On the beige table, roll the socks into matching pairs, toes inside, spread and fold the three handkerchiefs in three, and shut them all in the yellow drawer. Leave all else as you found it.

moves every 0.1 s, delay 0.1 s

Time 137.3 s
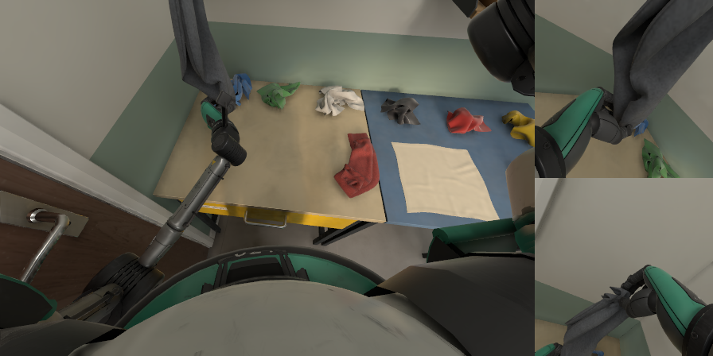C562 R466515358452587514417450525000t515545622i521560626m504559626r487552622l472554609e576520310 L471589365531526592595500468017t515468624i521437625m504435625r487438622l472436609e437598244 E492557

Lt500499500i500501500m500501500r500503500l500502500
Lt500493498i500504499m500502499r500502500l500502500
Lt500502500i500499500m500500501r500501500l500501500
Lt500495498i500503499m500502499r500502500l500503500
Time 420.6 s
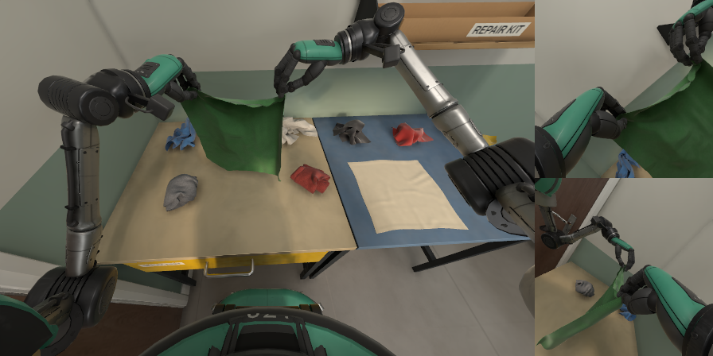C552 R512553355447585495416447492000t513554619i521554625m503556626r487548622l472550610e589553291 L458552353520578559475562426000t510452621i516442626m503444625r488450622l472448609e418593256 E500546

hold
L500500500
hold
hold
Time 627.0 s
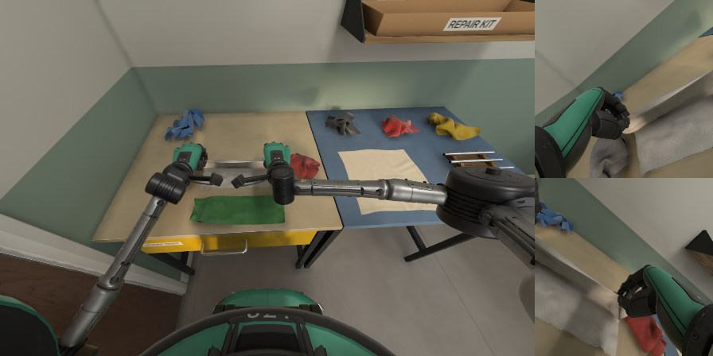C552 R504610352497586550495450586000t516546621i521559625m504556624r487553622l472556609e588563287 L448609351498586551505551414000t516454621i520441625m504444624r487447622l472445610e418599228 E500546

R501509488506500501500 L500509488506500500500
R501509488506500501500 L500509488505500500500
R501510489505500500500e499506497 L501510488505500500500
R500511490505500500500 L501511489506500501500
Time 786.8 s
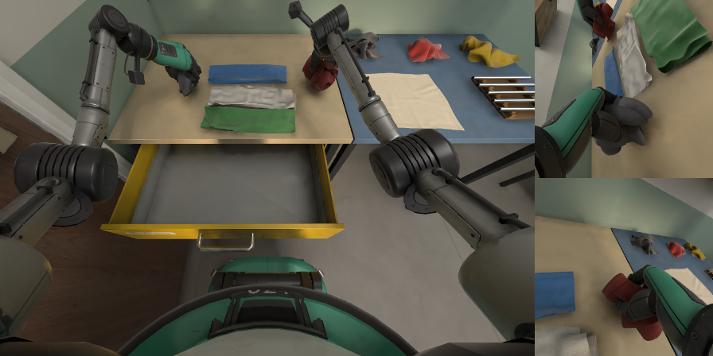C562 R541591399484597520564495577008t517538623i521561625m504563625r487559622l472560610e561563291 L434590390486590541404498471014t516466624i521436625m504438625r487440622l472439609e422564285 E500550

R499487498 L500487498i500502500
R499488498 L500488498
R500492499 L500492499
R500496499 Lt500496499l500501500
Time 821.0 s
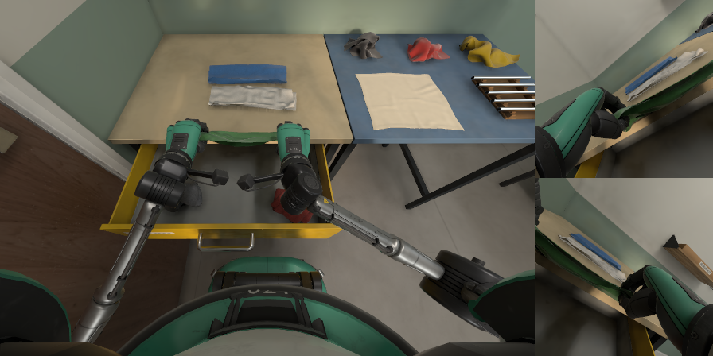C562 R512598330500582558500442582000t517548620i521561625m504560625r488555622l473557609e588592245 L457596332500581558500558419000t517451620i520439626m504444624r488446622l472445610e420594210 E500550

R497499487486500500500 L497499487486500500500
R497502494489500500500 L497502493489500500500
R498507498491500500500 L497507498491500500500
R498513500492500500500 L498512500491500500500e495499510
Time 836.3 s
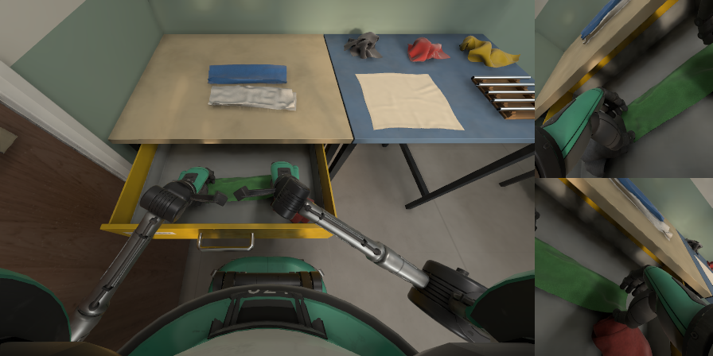C562 R509627312500600509500491600041t514519624i521575625m504575625r488575622l472578609e583595240 L455628309500600506500506400041t515481624i521425625m504425625r487425622l472422610e414590206 E500550

R500484502502500500500t501498500i500502500r500502500l500502500e502498505 L500485503502500500500t500502500i500499500m500498500r500498500
R501482504503500500500l500501500e502497507 L500480507504500500500
R502479505503500500500t500498500m500501500r500502500l500502500 L501477510505500500500t500502500i500498500m500498500r500498500l500498500
R503478506l500501500 L502475512504500500500
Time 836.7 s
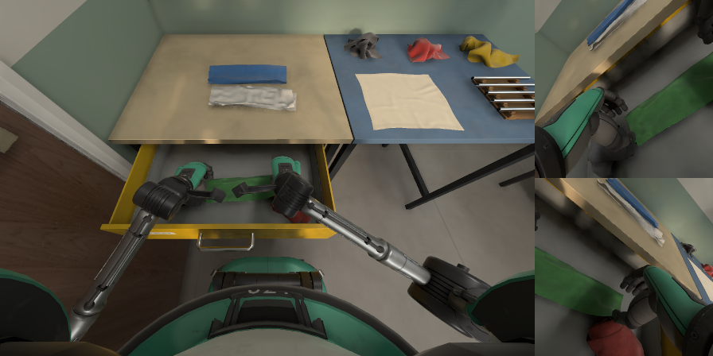C562 R510621313500599512500488599044t515517624i521577625m504576625r488577622l472579609e583595242 L455622310500600510500510400044t514483624i521424625m504423625r487423622l472421610e414590207 E500550

R503476508502500500500t500498500i500502500m500502500l500502500 L502474514504500500500t501502500i500498500m500499500r500498500
R502474510503500500500l500501500 L501471516504500500500m500499500
R502471512504500499500t500498500m500502500r500502500l500502500 L501469517504500500500t500502500i500498500m500498500r500498500l500498500
R502468516504500500500 L502466519504500500500e500505530
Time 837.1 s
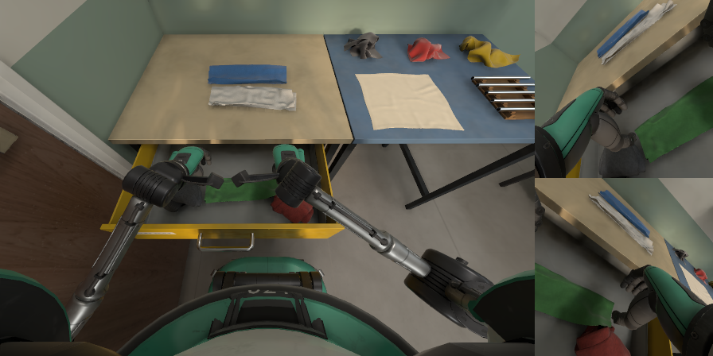C562 R511611317500599515500485599048t515515624i521579625m504578625r488579622l472581609e582594245 L455611316500599515500515401048t515485624i521422625m504422626r487421622l473419610e414592213 E500550

R503466519504500500500t500498500i500502500m500502500r500502500l500502500 L503464522504500500500t500502500i500498500r500498500e501505535
R502467522504500500500 L502464525503500500500m500499500e504504538
R502470524504500500500t500498500i500502500m500502500r500502500 L502467527503500500500t500502500i499498500m500498500r500498500l500499500
R503477525504500500500l500501500 L502474528504500500500
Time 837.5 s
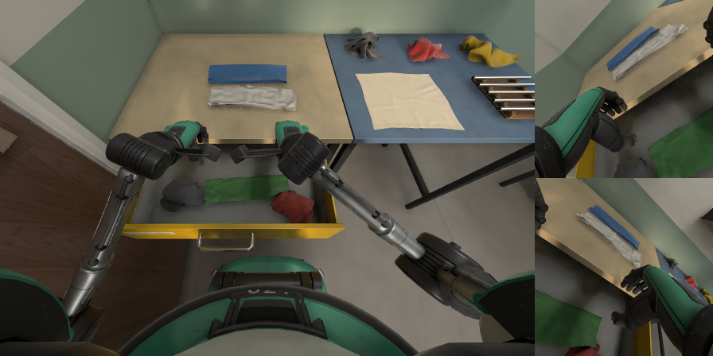C562 R511597325500598521500479598052t515513624i521580625m504580625r488581622l472583609e580593252 L456596325500598520500520402052t515487624i521420625m504420626r487419622l473417610e415594226 E500550

R503484525503500500500 L503483528504500500500i500499500m500499500
R503491526501500500500e497493517 L503490529501501500500
R502496527498500500500 L503495531498501500500
R503498529497500500500 L503498533497500500500
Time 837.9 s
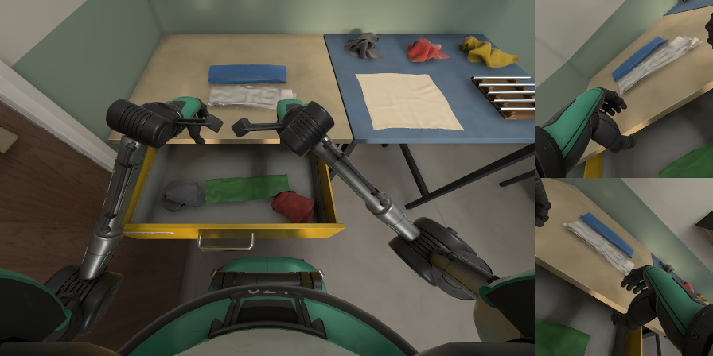C562 R513591336500597523500477597054t515512624i521581625m504581625r488582622l472584609e578590260 L457590337500597523500523403054t515488624i521419625m504419625r487418622l473417610e418594240 E500550

R502498531496500500500 L503499534497500500500
R503499531496500500500 L502499535496500500500
R503499532497500500500 L503498537496500500500
R503499534497500500500 L503499539497500500500
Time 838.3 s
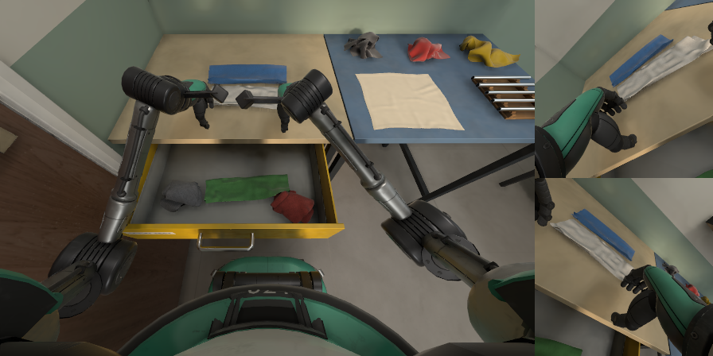C562 R514591348500599517500483599054t515512624i521581625m504581625r488582622l472584609e574587267 L458590351500599517500517401054t515488624i521419625m504419625r487418622l473417610e423592254 E500550

R502499536497500500500 L504499540497500500500
R502499537497500500500 L503500541497500500500
R502499535497500500500 L503499539497500500500
R502499523 L502499525
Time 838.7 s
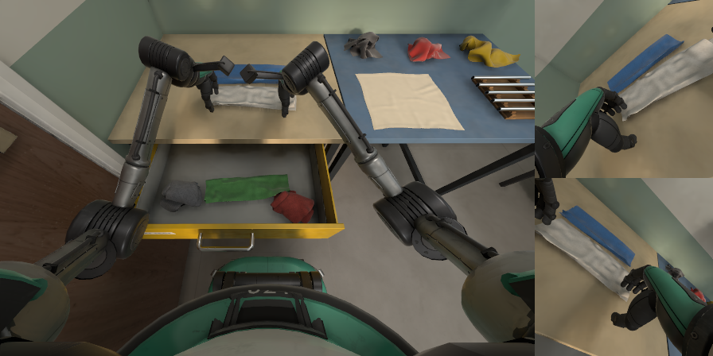C562 R514591362500599512500488599054t515512624i521581625m504581625r488582622l472584609e569582275 L459589368500599511500511401054t515488624i521419625m504419625r487418622l473417610e428586268 E500550

L501499510
hold
hold
hold
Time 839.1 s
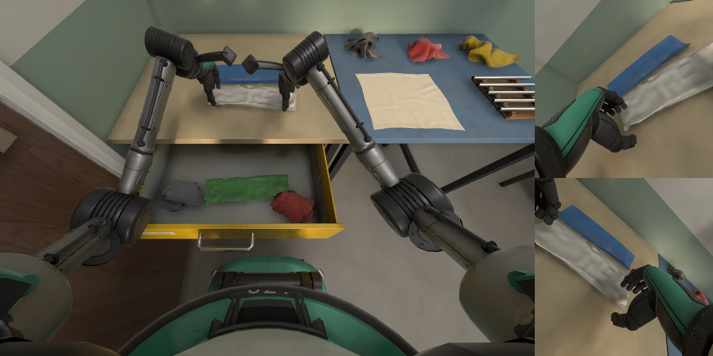C562 R515591366500599511499489599054t515512624i521581625m504581625r488582622l472584609e567579278 L459589372500599510500510401054t515488624i521419625m504419625r487418622l473417610e431582273 E500550

hold
R500506507497500500500e503491508 L500506507498500500500
R500512514495500500500e503485513 L500511513495500500500
R501514516494500500500e500485513 L501514515494500500500
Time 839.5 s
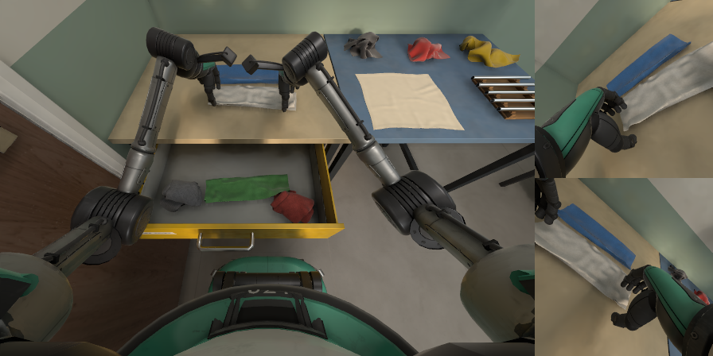C562 R515592368500600508500492600054t515512624i521581625m504581625r488582622l472584609e568578279 L459591374500600509500509400054t515488624i521419625m504419625r487418622l473417610e431582273 E500550

R500514511494500500500e499489510 L500514512494500500500
R499513505496500500500e502492506 L500513506496500500500
R500512502498500500500e504496503 L500511501498500500500
R500511500e503499500 L500510499
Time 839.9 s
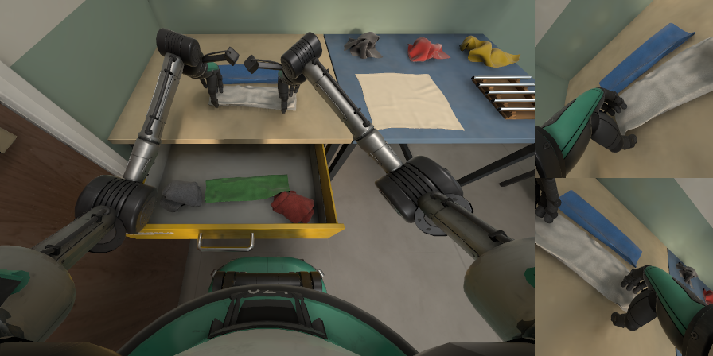C562 R515599372500600501500499600054t515512624i521581625m504581625r488582622l472584609e568573283 L459596378500600501500501400054t515488624i521419625m504419625r487418622l473417610e434579277 E500550

R500510499499500500500 L500511499499500500500
R500506500
R500502500
hold
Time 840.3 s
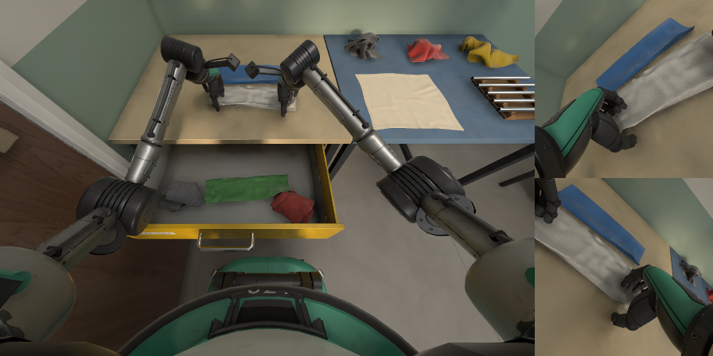C562 R515601372500600500500500600054t515512624i521581625m504581625r488582622l472584609e568573283 L459599378500600500500500400054t515488624i521419625m504419625r487418622l473417610e434579277 E500550

Ri499501501
Rm500500501
R500502498 L500502498
R500502496499500500500i500501500 L500502496499500500500
R500503494 L500502494
R501503493498500500500 L499502492
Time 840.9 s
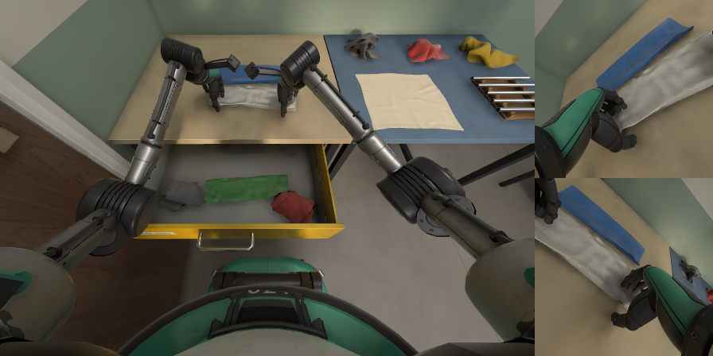C562 R515601371500600501500499600055t515512624i521582626m504582625r488582622l472584609e569573283 L459600377500600500500500400055t515488624i521419625m504418625r487418622l473417610e434580277 E500550

R501503490 L499502489
R500503487 L499502487m501502500
R500503484 L500502484
R499503482i500499499 L499502481
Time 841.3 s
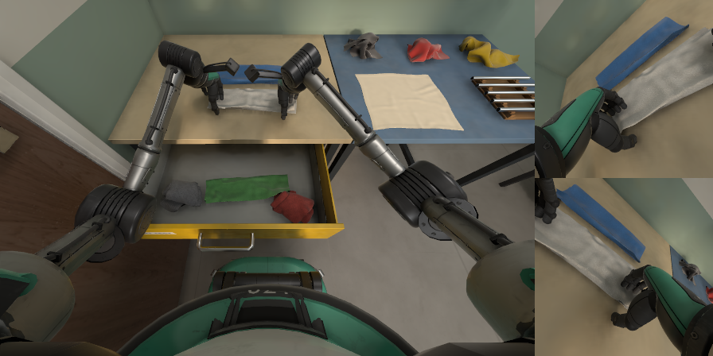C562 R515601368500600500500500600055t515512624i521582626m504582625r488582622l472584609e570575282 L459600373500600501500501400055t515488624i521418625m504418625r487418622l473417610e432582274 E500550

R500503480m500498500 L499502478
R500503478 L498501476
R500503477 L499501474i499501500m499501500
R499503476 L499501474
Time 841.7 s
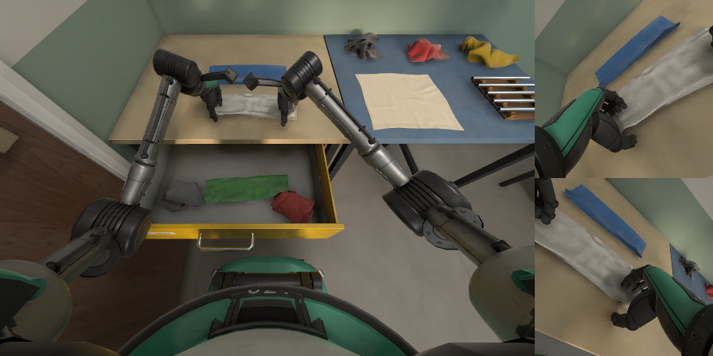C562 R515601361500600500500500600054t515512624i521581625m504582625r488582622l472584609e573578278 L459600365500600501500501400054t515488624i521418625m505419625r487418622l473417610e430586268 E500550

R499503475 L498501474
R499503476 L498501474m500501501
R499503477m500498500 L499501475
R499503479 L499501477
